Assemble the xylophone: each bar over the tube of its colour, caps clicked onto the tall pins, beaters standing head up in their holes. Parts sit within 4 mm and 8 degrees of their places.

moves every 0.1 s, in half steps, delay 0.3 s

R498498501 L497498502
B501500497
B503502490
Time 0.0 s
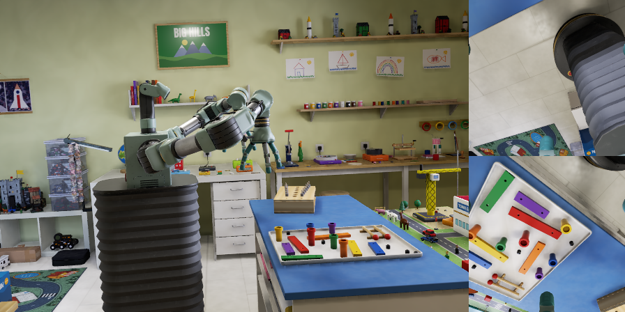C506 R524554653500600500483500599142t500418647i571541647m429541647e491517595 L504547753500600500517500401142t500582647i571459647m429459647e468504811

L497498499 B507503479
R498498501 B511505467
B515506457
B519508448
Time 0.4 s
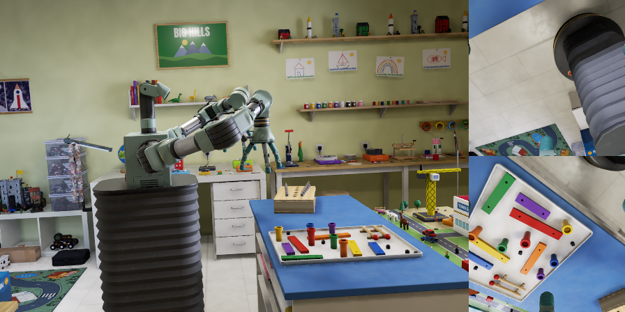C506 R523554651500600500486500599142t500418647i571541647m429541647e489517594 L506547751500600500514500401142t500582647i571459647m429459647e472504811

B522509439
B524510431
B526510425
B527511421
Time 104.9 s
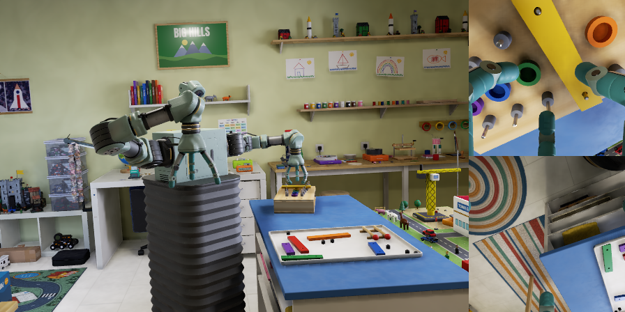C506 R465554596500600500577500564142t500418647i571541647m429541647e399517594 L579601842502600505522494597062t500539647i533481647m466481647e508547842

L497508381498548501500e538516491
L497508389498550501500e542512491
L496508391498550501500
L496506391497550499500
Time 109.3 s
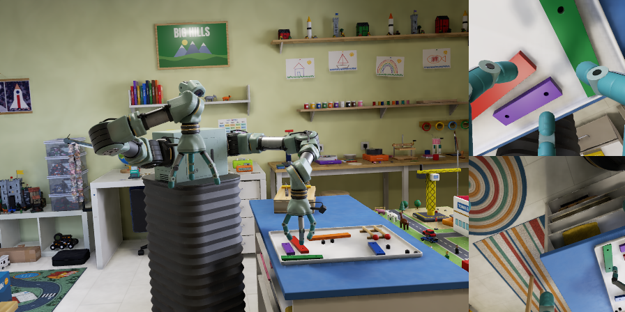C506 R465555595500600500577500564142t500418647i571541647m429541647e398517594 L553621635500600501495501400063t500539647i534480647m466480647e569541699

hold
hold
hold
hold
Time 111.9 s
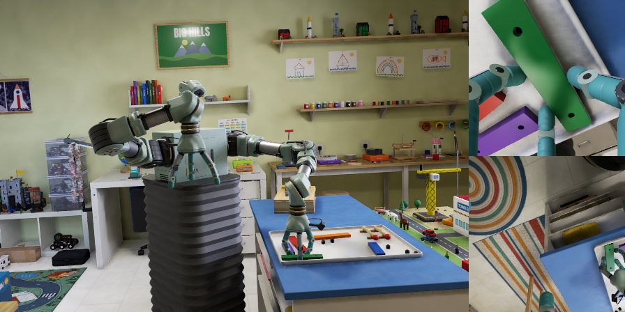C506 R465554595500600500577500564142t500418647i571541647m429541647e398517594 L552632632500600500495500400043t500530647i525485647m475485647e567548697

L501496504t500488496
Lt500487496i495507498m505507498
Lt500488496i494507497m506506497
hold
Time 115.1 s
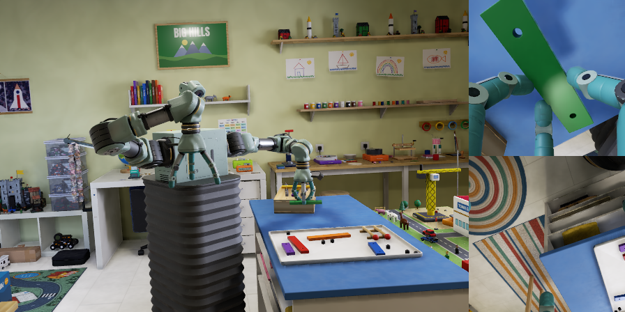C506 R465554596500600500577500564142t500418647i571541647m429541647e398518594 L574608754500600499487499401031t500529646i515487644m484487644e553550822

L500478643502504499500e388486559
L498478644e396482546
L497478642e402480537
L497478642502504499500e408476531
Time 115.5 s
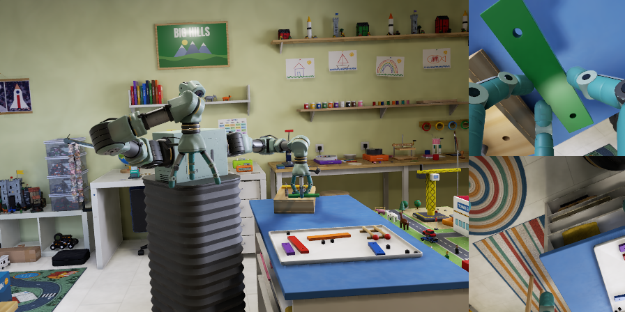C506 R465554596500600500577500564142t500418647i571541647m429541647e398518594 L575605778500600499485499401031t500529646i515487644m484487644e533551834

L496478640e416470526
L494480641502504499500e430466518
L494478641e441466513
L496478643500502500500e449464510
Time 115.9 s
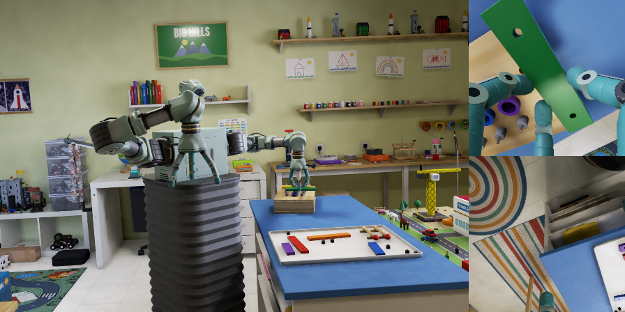C506 R465554596500600500577500564142t500418647i571541647m429541647e398517594 L575602802500600500483500401031t500529646i515487644m484487644e516547840

L496482643500502500500e461470507
L494490641e473476504
L495500632502502499500e482488502
L495520600
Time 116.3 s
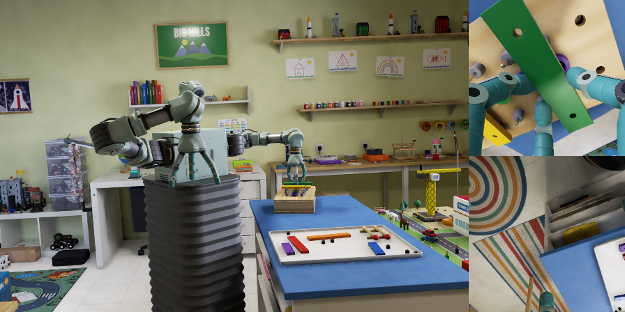C506 R465554596500600500577500564142t500418647i571541647m429541647e399518594 L575599828500600499482499402031t500529646i515487644m484487644e507542843

L497534563
L497530528
hold
hold
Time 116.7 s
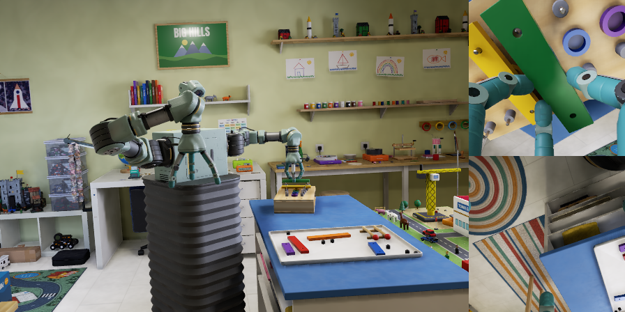C506 R465554596500600500577500564142t500418647i571541647m429541647e399517594 L575601844500600499481499402031t500529646i515487644m484487644e504541843

hold
hold
hold
hold
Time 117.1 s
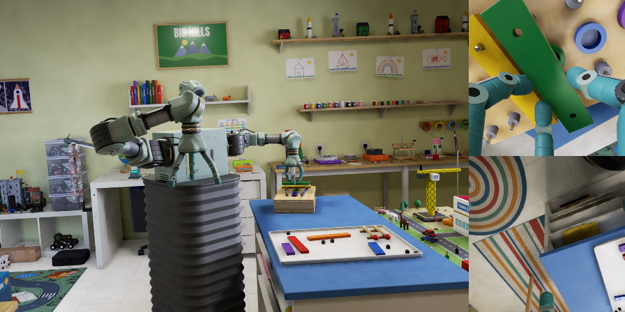C506 R465554596500600500577500564142t500418647i571541647m429541647e399517594 L575604845500600500481500402031t500529646i515487644m484487644e504542843

hold
L496496498
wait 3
L497500499494500502500
L497506499489500502500
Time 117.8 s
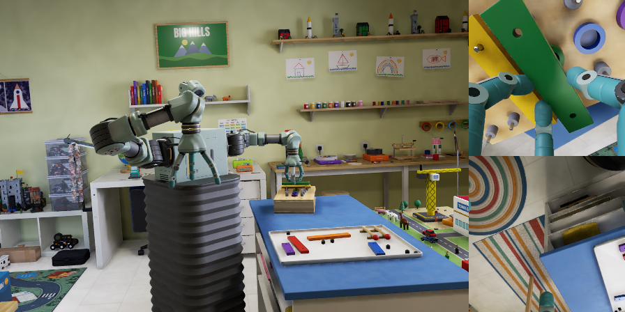C506 R465554596500600500577500564142t500418647i571541647m429541647e399517594 L575604845500600500481500402031t500529646i515487644m484487644e504542843

L497514499
L497522499
L498524501
L498526501
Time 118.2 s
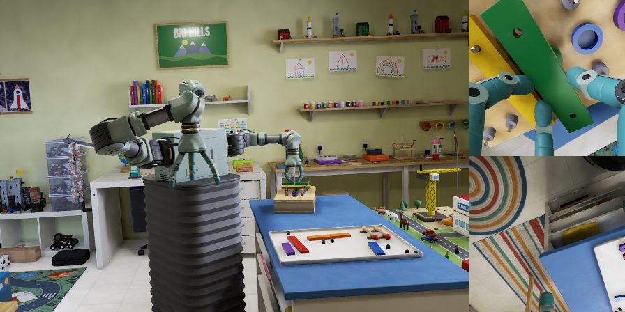C506 R465554596500600500577500564142t500418647i571541647m429541647e399517594 L575605844499600496481496402031t500529646i515487644m484487644e505543843

L498522501
L497518499
L496510501500500500500
hold
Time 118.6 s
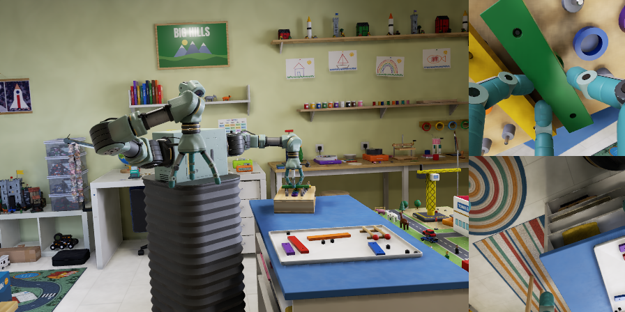C506 R465554596500600500577500564142t500418647i571541647m429541647e399517594 L575609844499600495481495402031t500529646i515487644m484487644e505545843

hold
hold
Lt500493498i499504499m501504499
Lt500498500i500501500m500501500
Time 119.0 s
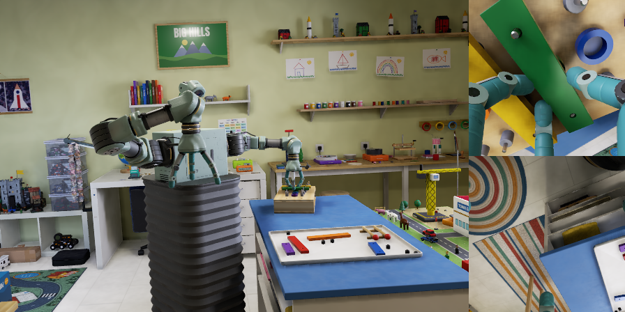C506 R465554596500600500577500564142t500418647i571541647m429541647e399517594 L575611844499600495481495402031t500529646i515487644m484487644e505546843

Lt500501500i501500500m499500500
L497498499t500502500i502499500m498499500
Lt500503499i503498500m497498500
Lt500504499i504498500m496498500
Lt500504500i510497502m490497502
Lt500501500i510498502m490498502
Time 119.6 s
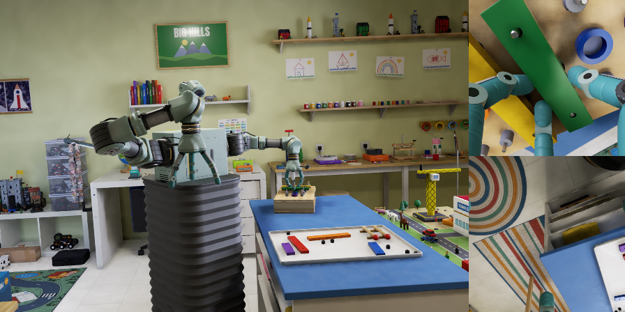C506 R465554596500600500577500564142t500418647i571541647m429541647e399517594 L575611845499600495481495402034t500531647i516486644m483486644e505546843

Li509499502
Lm495499501
L497492499e500502500
L499474498i502499500e503492501
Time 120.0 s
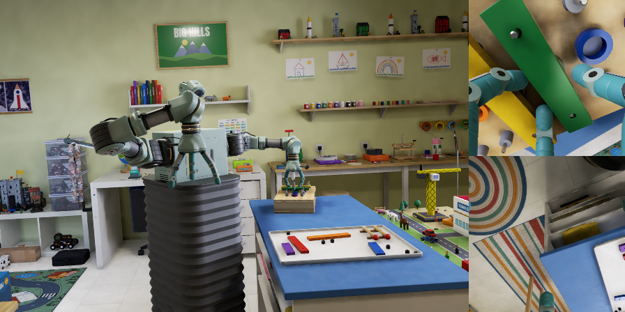C506 R465554596500600500577500564142t500418647i571541647m429541647e399517594 L575611844499600495481495402048t500535646i525483646m474483646e505546843

L499452491t500505500i505497500m495498500e498480501
L502440460e506472501
L505444422i504498500e507476500
L510464387500496500500e522496497
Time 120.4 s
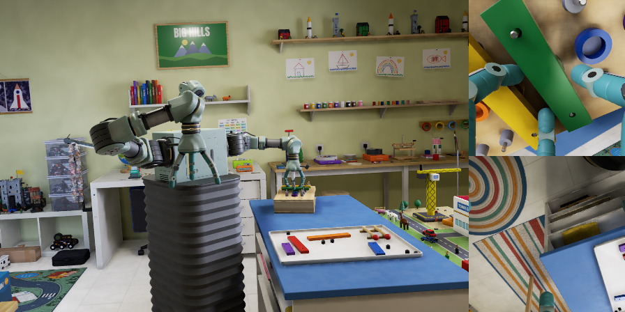C506 R465554596500600500577500564142t500418647i571541647m429541647e399518594 L575608844499600495481495402054t500535646i530482646m470482646e505545843

L511486367500494500500e533516495
L511506360500492500500e539530493
L511516360500490500500e551532490
L511518360500490500500e560536486
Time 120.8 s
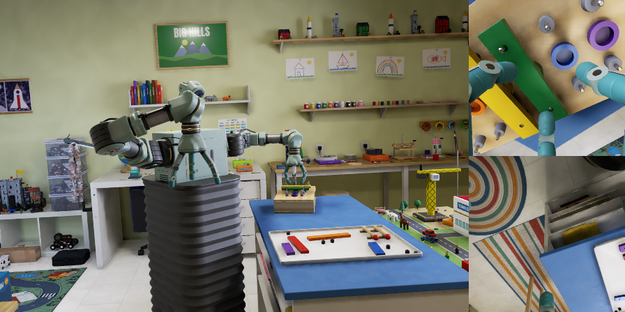C506 R465554596500600500577500564142t500418647i571541647m429541647e399517594 L576601831499600496482496402062t500539646i534480646m467481646e507543842

L511518360500488500500e571538481
L511518360502488499500e584532474
L511518360502488499500e593532466
L511518360500490500500
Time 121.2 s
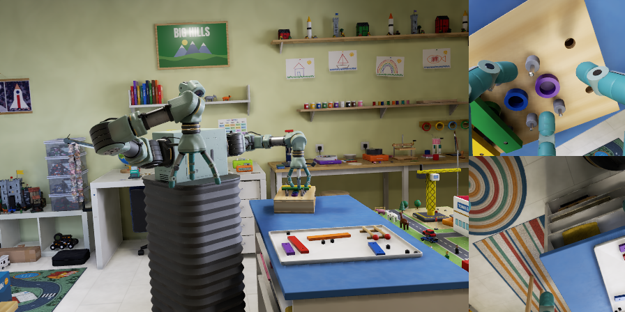C506 R465554596500600500577500564142t500418647i571541647m429541647e399517594 L578604808499600496487496401062t500539646i534480646m467481646e517549840

L513516358500490500500
L511518360500488500500
L511518360502488499500e617504433
L511518360500488500500
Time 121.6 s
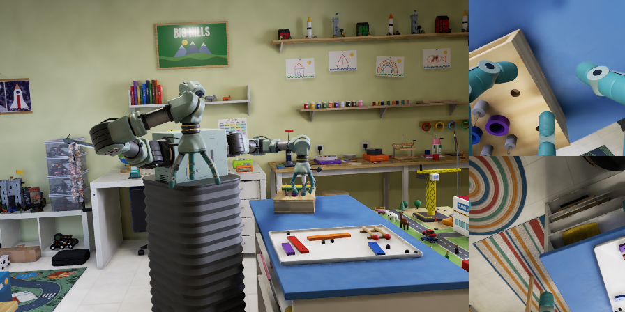C506 R465554596500600500577500564142t500418647i571541647m429541647e399517594 L580608784499600497493497400062t500539646i534480646m467481646e533553834

L512518361500488500500
L512516361500488500500
L512516361501488497500
L511518360499488498500
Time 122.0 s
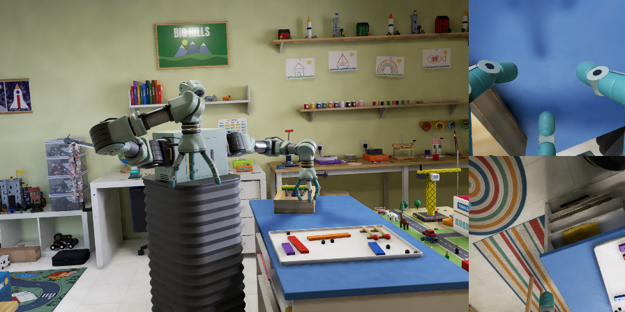C506 R465554596500600500577500564142t500418647i571541647m429541647e398518594 L582611760499600498500498400062t500539646i534480646m467481646e552552822

L508518359500488500500e604432362
L508520359500488500500e592448353
L510518358500488500500e577466346
L510520358500490500500e564480348
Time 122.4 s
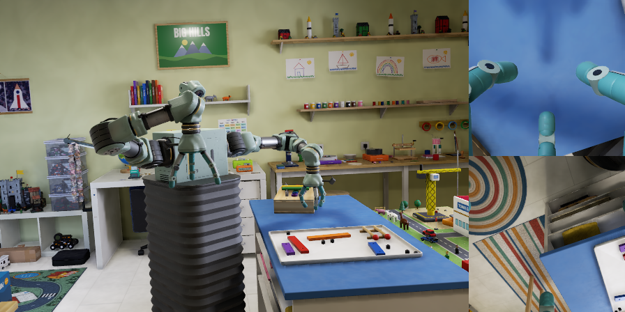C506 R465554596500600500577500564142t500418647i571541647m429541647e398517594 L585615737500600499507499400062t500539646i534480646m467481646e571540802

L511520360500490500500e550488350
L511522362e538496346
L511524370497494499500
L508528398
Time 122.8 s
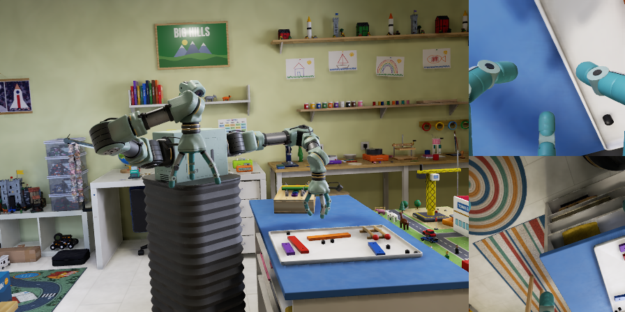C506 R465554596500600500577500564142t500418647i571541647m429541647e398517594 L587618713500600501513501401062t500539646i534480646m467481646e583536776

L504530432
L500522468
L498512489
hold
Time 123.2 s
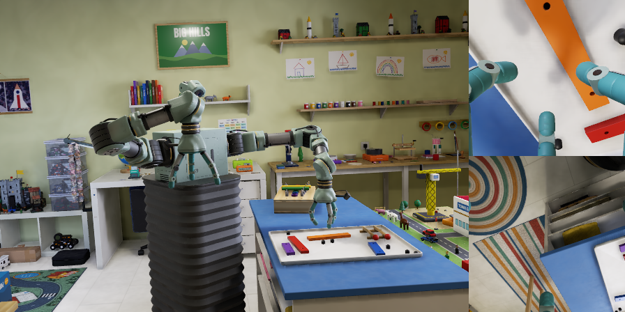C506 R465555595500600500577500564142t500418647i571541647m429541647e398517594 L588623693500600500516500401062t500539646i534480646m467481646e586537757

L498498501500500500500
hold
hold
hold
